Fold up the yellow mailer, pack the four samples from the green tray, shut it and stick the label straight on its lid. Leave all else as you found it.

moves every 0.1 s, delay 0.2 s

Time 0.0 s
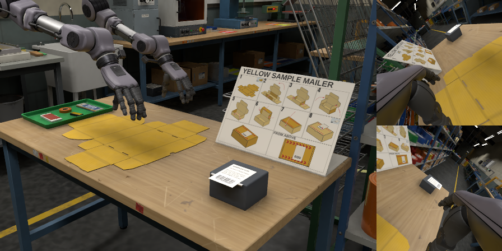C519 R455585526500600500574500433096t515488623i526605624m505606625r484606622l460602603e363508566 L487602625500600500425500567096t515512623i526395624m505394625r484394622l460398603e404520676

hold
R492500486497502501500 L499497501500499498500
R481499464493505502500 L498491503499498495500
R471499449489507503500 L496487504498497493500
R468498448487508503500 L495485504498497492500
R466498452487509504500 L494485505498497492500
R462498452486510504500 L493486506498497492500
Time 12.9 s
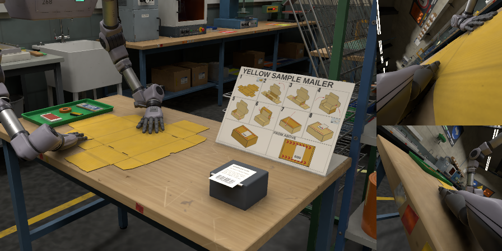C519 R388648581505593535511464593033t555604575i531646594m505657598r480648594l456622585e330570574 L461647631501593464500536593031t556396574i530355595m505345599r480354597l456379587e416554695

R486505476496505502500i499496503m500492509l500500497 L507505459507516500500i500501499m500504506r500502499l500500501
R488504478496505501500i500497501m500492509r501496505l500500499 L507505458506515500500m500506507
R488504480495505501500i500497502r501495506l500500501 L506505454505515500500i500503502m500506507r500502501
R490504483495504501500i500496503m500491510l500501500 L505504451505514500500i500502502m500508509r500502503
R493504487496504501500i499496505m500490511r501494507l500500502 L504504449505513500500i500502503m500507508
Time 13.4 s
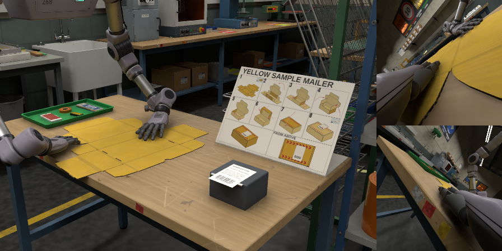C519 R382647569508594534520465592032t555604575i531645593m505657598r480648594l456622583e323569565 L465647609491594467528534590032t556396574i531355592m505343598r480355593l456378585e429565679

R496504490496503502500m500489512r501493507 L502504449505512500500i500502503m500507508r500502504
R500504495496503502500i499496506m500489512r501493508 L501504450505510499500i500503504m500508509r500502504
R505504500i499496506m500488512r501491509 L500504451505509499500i500503504r500502505
R512505505496503502500i499496506m500488513l500500499 L498505450505509499500i499503505m500508509
R520505508495504502500i499496506r501491509 L498505451505508499500m500508510
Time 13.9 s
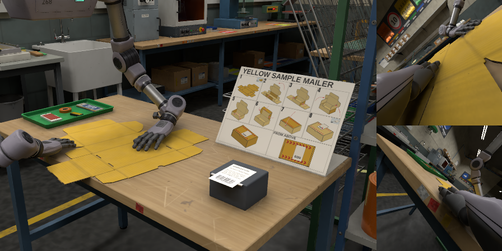C519 R380647565510594533526465590032t555604575i530644594m505656598r480647595l456623585e321568564 L466647583484594469547535581032t556396574i531355593m505344598r480354594l456378585e437572656

R525505512495505503500i499495506m500489512r501491509l500499500 L496505456505507498500i499504505m500509510r500504505
R528506515495505503500m500488513 L492505459505507498500i500503504m500510511r501505506
R533506515495506504500i499495506r501491509l500500501 L490505462505507498500
R537506513495507504500i499495506m500488512r501491509 L489506466505507497500i499503504m500510511
R541506512495508504500i499495507m500489511 L488506470505506497500i499504504
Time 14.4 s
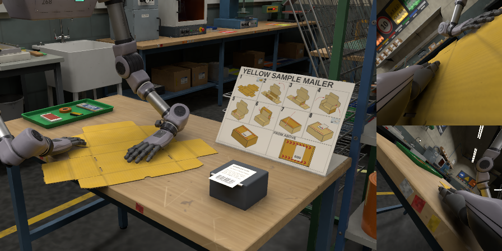C519 R392647570513593534530464588030t555604575i530644596m505654601r480644598l456622585e329570569 L463647559478593472558535573031t556396574i530356595m505345600r480354596l456378586e443572634

R542506510494508504500i499495506m500488512 L486507475505506497500i499504504m500510511r501504505
R542506508494508504500 L485507480505506497500m500510510
R540507505494509505500i499494507 L486507484505505496500i499504505
R536507502495509505500i499495505m500489511 L487508488504504496500m500509509r500503503
R530507500495507505500m500489510r501493508 L487508492504504497500m500510510
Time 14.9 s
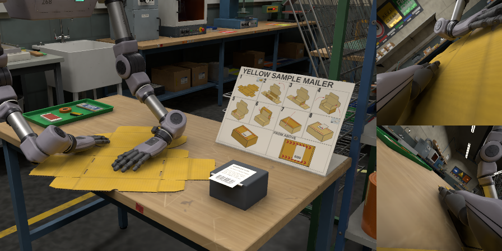C519 R411647575517593533538463585030t555604575i530643597m505653602r480643599l456622585e340572573 L457647545475593474565536567030t556396574i530357597m505346601r480355598l456378586e445570622

R519507500494505505500i500497503 L491508497i500503504
R508507500494503505500r501494507 L495508501505501496500r500504503
Ri500497502r501495505
Ri500497502r501495505 Li500502502
Ri500497502 L498506504i499503503m500509509r501505505
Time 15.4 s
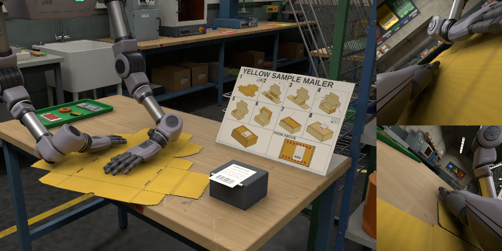C519 R424646575520593531546463581028t555604575i530642599m505652603r480643600l456622585e348573573 L453646540474593475569536563029t556396574i530357597m505347602r480356598l456378586e445569617

Ri500497501r501496505 L498496504r501504505
Rm500491509r501496504 L500486505504499496500
L506487511504494496500i500500499
Rr501495504 L514492516504488497500i500498497m500501501r500496497
Rr501496504 L517496519503484498500i500497497m500494494r499495495
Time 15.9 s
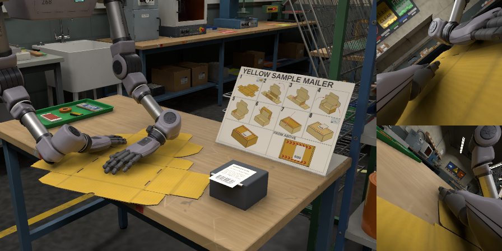C519 R423647575519593531546463581029t555604575i530643597m505653602r480644599l456622585e348573573 L453642541477595477568532565024t556396574i530360600m505354610r480360602l456378586e440571623

Ri500499500r500496503 L517497518502484498500m500492492
Rm500491509r500496503 L515497517502484499500m500493493
Ri500501500r500497502 L516496516502484499500r500501500
Ri500501500r500496502 L515496515502484498500r500501500
Ri499497505 L515498514502485498500r500501500
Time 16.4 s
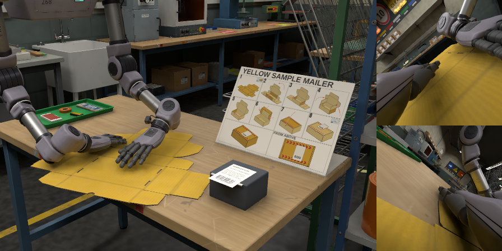C519 R423647575520593531546464581029t555604575i530642596m505653602r480644599l456622585e348573573 L460640549485596477550527582029t556396574i530357597m505348603r480358601l456378586e435573634

Ri500498503r500496502 L518507513501489499500r499495494
Ri499497504m500490511 L520516511500494499500
Ri499496504r500497503 L515519506500497499500
Ri499495506r500499500 L505518502
Rr500499501 L500513501m500501501r500503503
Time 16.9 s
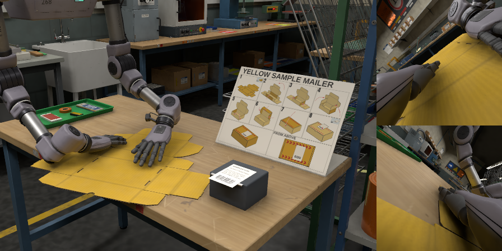C519 R423647575519593531546464581031t555604575i530644596m505654601r480644597l456622585e348573573 L470642556492597477531525592029t556396574i530357597m505346602r480359602l456378586e435574642

R500505501i499496505 Lm500503504r500504504
R499505503495503504500i499495506r500501500 L496507499504502500500m500505505r500504504
R498505506495505504500r501496505 L493507498505505500500m500504505r500502501
R497505508496506504500r500499502 L488507496505508499500i500503503m500505506r500504504
R495506509496507504500r500498503 L483507495505510499500i500503503r500502500
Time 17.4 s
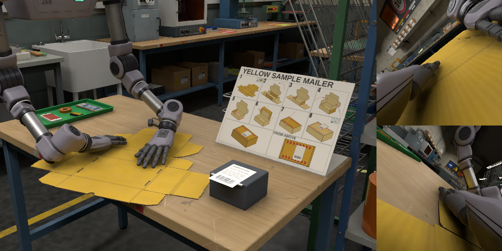C519 R423647575519593530547464581031t555604575i530644596m505655601r480645596l456622585e347573573 L471645556492596473531528591032t556396574i531355594m505344598r480354596l456378586e436574641

R493506509496508504500r500497503 L480507494505512500500i499504504m500506507r500505503
R493506509495509504500r501496505 L479507493505513500500r500502500
R493506509495508504500i499495505 L479507493505513499500m500507507r500502500
R493506508496508504500m500490510 L477507493505514498500i500503504m500507508
R493507507496508504500r501496505 L478507492505514498500m500508509r500502501
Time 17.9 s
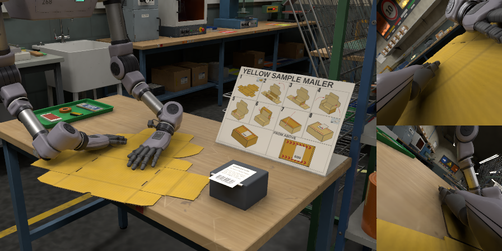C519 R422647578523593528559464573030t555604575i530643597m505654602r480644597l456622585e341570580 L464645551487596474546529584031t556396574i530356595m505344599r480355596l456378586e437573634

R493507506495508504500m500490509 L478507492505514498500m500507508r500502502
R493506504495508505500m500489510 L478507492505513498500i499505506m500508509
R493506503496507505500i499496505 L478507493504512498500m500509510r500502503
R494506501496506505500r501496504 L480507494504510498500i499506507m500509510r500501503
R494506500496506505500m500488511 L482507495504509497500m500510511r500502504
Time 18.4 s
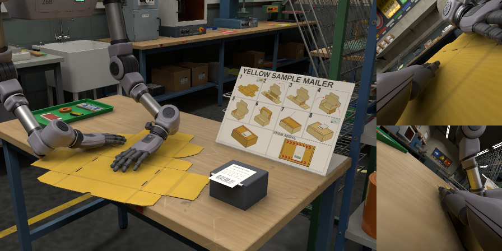C519 R420647580526593524567464565030t555604575i530643597m505654601r480645598l456622585e337569585 L456645546483596478562528574031t556396574i530355595m505344599r480356595l456378586e438572628

L487507498
Ri499496505 L491508500505504497500m500510511
Rm500487512 Lr500504505
Ri499496504 Li499505506m500510511r500502504
Ri499495505m500487513 L494506502m500511511r500503504
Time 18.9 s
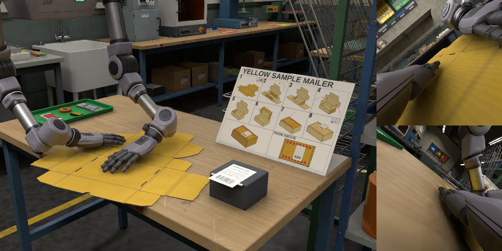C519 R419647580527594522571465561030t555604575i530644597m505654601r480645597l456622585e335567587 L451645544480596479568529567030t556396574i530356597m505345600r480356597l456378586e438572624

L494496502r500502503
L495486503505501496500i499504504m500510510r500501502
L505487510504494496500i500501501r500499499
Ri499494506r501495505 L518493517503487497500i500498497m500506505r500499498
R497507499498501504500 L524497521502483499500i500496496m500497497r500499498
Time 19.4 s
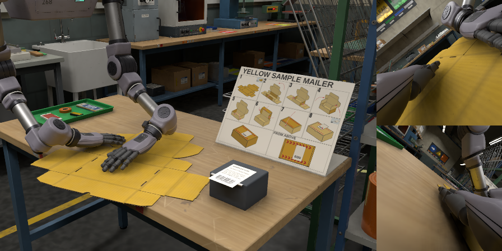C519 R419647580527594522572465561030t555604575i530644596m505654601r480645597l456622585e336567587 L450642545481596481569527567025t556396574i530361602m505352608r480357600l456378586e436572625

Rm500487514 L524498521501482500500i500497496m500496496
Rr501495506 L522498519501482499500m500492493r500499499
Rm500486514 L522498518501483499500m500494494
Rm500488512 L522498516500483499500
R497506499i499494507 L522498516500482499500m500498498
